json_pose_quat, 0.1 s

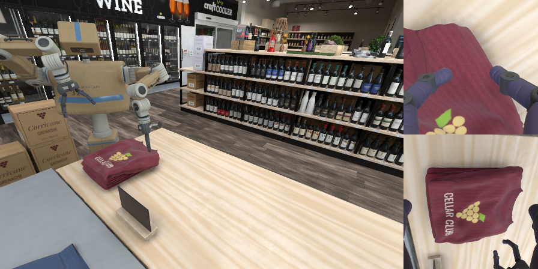R 314 -15 1141, -13 20 -97, -55 80 24, 126, tips 0 -74 146, 0 74 147. L 463 308 945, 5 7 -100, 100 -2 5, 41, tips 0 29 146, 0 -28 147. Base. Camera 1406 293 1469, -85 29 -44, 30 95 3
{"right": {"position": [0.314, -0.015, 1.141], "rotation": [0.032, 0.293, -0.949, -0.115], "gripper": 0.126, "thumb": [0.000, -0.074, 0.146], "index": [0.000, 0.074, 0.147]}, "left": {"position": [0.463, 0.308, 0.945], "rotation": [0.005, -0.711, -0.702, -0.043], "gripper": 0.041, "thumb": [0.000, 0.029, 0.146], "index": [0.000, -0.028, 0.147]}, "base": [0.000, 0.000, 0.000]}

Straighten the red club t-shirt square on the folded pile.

{"left": {"position": [0.454, 0.309, 0.947], "rotation": [0.007, -0.664, -0.747, -0.032], "thumb": [0.000, 0.029, 0.147]}}
